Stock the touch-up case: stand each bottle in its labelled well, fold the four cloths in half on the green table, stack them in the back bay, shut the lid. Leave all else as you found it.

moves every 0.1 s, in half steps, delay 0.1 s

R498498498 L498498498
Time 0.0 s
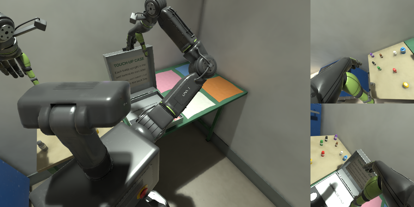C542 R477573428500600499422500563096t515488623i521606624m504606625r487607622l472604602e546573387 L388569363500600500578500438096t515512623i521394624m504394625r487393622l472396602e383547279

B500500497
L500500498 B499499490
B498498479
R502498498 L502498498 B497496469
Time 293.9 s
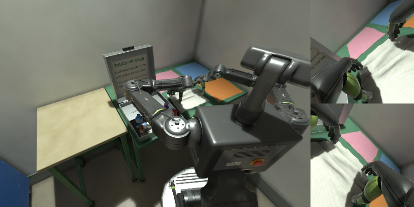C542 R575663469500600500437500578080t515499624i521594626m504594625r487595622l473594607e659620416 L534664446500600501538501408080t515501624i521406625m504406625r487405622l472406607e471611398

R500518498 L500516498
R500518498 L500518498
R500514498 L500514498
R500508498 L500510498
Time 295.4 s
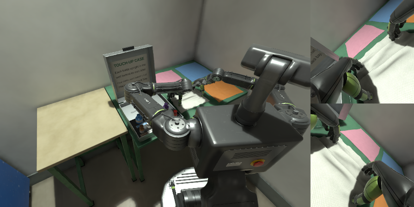C542 R575669469500600501438499578081t515499624i521595626m504594625r487594622l472594608e659624415 L534669446500600501539501408080t515502625i521406625m504406625r487405622l473408608e471614398

Rt500513501r500498500 Lt501487501i500506501m500503500
Rt501513501m500496500 Lt501487501m500504500
Rt501512500i500496500r500498500l500499500
Rt501512500m500498500
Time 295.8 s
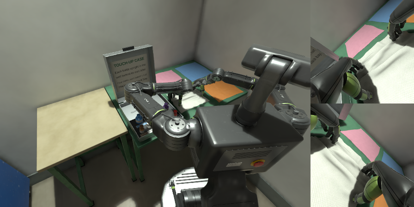C542 R575669469500600501437500578074t515502625i520590626m504590625r487589622l473591609e659623415 L534669446500600501538501408076t514499625i521411626m504406625r487411622l474412610e471614398

Rl500499501 Lt501489500
Rt501512500i500497500m500497500r500498500l500498501 Lt501489500i500503500m500503500r500501500
Rt501512500i500497500m500497500r500497500l500497501 Lt501489500l499498500
Rt501512500i500496500m500497500l500497500 Lt501489500i500504500m500504500r500502500l499499500
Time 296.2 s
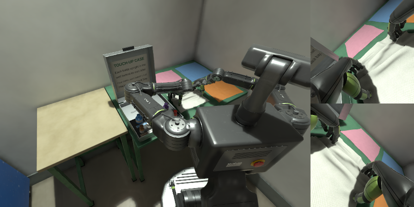C542 R575669468500600500437500578069t515504624i520588626m504589625r487587622l473589609e659623415 L534669446500600501538501408072t514496625i521411626m504408625r487412622l474412610e471614398

Rt501513500m500497500r500497500l500498500 Lt501489500i500504500m500504500r500502500l499500500
Ri500496500m500497500l500498500 Lt501489500i500504500m500505500r500503500l500502500
Rt501513500m500497500r500498500 Lt501489500i500504500
Rr500498500l500498500 Lt501489500i500505500m500504500r500503500l500502500
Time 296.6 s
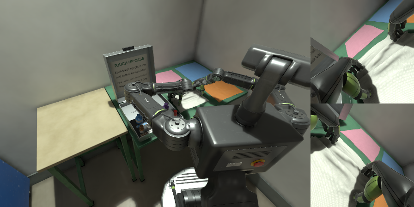C542 R575669468500600500437500578064t515506625i520585626m504586625r487584622l473586609e659623415 L534669446500600501538501408067t514494625i521413626m504410625r487414622l473412610e471614398

Rt501513500i500497500m500498500r500498500l500498500 Lt501488500m500504500l500502500
Rt501513499i500497499m500498500r500498500 Li500505500r500502500l500502500
Lt501488500m500504500r500502500l500502500
Rt501513499i500497499m500497500r500497500l500498500 Li500504499r500502500
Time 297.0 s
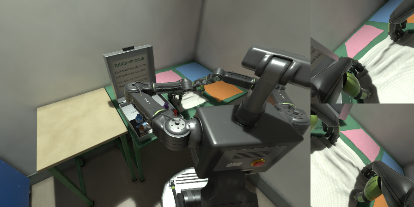C542 R575669468500600500437500578060t515508625i520583626m504583625r488582622l473583610e659623415 L534669446500600501538501408062t514492625i521416626m504414625r487417622l473415610e471614398

Rt501510500i500497500m500497500r500496500l500496500 Lt501488499i500504499m500503500r500502500l500502500
Rt501506500i501499500r500496500l500496500 Lm500503500r500502500
Rm500498500r500496500l500497500 Lt501490499i500502500r500503500l500503500
Rt501505500l500498500 Lt501493500m500504500r500505500l500504500
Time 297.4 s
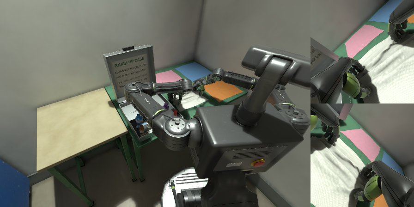C542 R575669468500600500437500578054t515511624i521580625m504580625r488578622l473580610e659623415 L534669446500600501538500408056t514489624i521420625m504415625r487419622l473418610e471614398

Rt500504500 Lt501495500m500504500
hold
Rt500503500i500501500m500501500r500502500l500502500 Lt501497500i500499500m500502500r500499500l500499500
Rt500501500i500502500m500503500r500506500l500505500 Lt501500500i500497500m500501500r500495500l500495500
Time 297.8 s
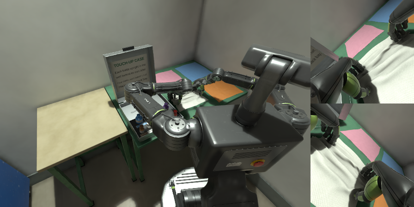C542 R575669469500600500437500578054t515511624i521580625m504579625r488576622l473578610e659623415 L534669446500600501538501408054t514488624i521421625m504417625r487424622l473421610e471614398

Rt501500500i500503500m500504500r500508500l500506500 Lt501501500i500496500m500499500r500493500l500494500
Rl500506500 Lt501501500l500495500
Lt501501500
Rt501503500i500499500m500499500r500495500l500495500 Lt501499500i500501500m500501500r500500499l500500499
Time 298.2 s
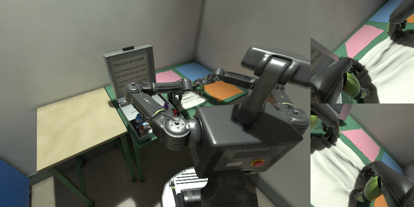C542 R575669469500600500437500578059t515509624i521583625m504583625r488583622l472585610e658623415 L534669446500600501538501408057t514489624i521417625m504417625r487417622l472415610e471614398

Rr500499500l500499500 Ll500501500
Rt501506500i500498500r500495500l500495499
Rt501510500i500496500m500498500r500497500 Lt502498501m500501501
Rt501513499i500495500 Lt501498500r500505500l500505500
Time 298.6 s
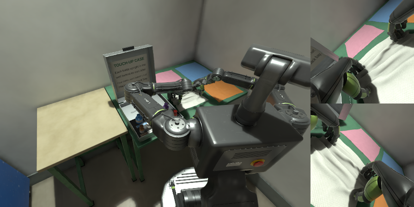C542 R575669469500600500437500578057t515510624i521582625m504582625r488580622l473581609e658623415 L534669446500600501538501408056t514489624i521418625m504418625r487418621l472416609e471614398

Rt501514499i499495500m500497500r500498500l500499500 Lt501493500i500503500m500501500
Rt501514499i499496500m500497500r500498500l500498500 Lt501489499i500505500m500502500l500504500
Ri500496500m500497500r500497500l500497500 Lt501487499i500506500m500503500l500502500
Rt501509500m500497500r500496500l500496500 Lt501487499i500505500m500504500r500502500
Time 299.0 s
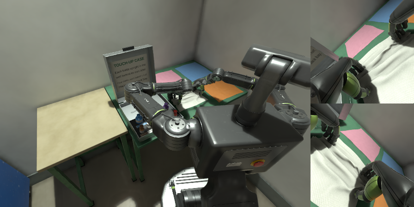C542 R575669468500600500437500578048t515515624i521577625m504579625r488577622l472578609e659623415 L534669446500600501538501408053t514487624i521421625m504417625r487422621l472421609e471614398

Rt501507500i500498500 Lt501488499i500505500m500506500r500503500l500503500
Rt501506500 Lt501490499i500504499m500507499r500504500l500504500
Rt500505500i500501500r500501500l500501500 Li500504499r500504500l500504500
Rt500501500m500499500r500503500l500503500 Lt501496500i500502500m500506500r500504500l500504500
